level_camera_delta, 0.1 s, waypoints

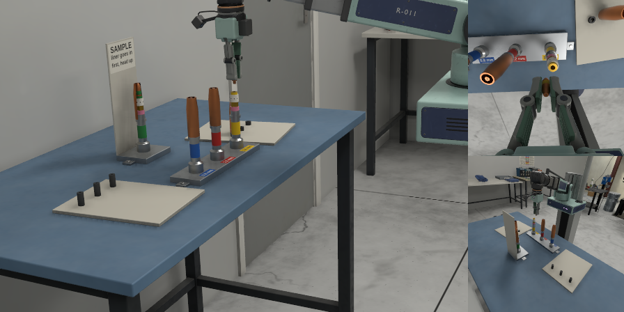R -16 342 1792, 0 100 0, 47 0 88, 11. Camera 1388, -1 29 96, 100 5 0

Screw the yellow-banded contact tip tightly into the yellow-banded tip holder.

R497515515501490500489
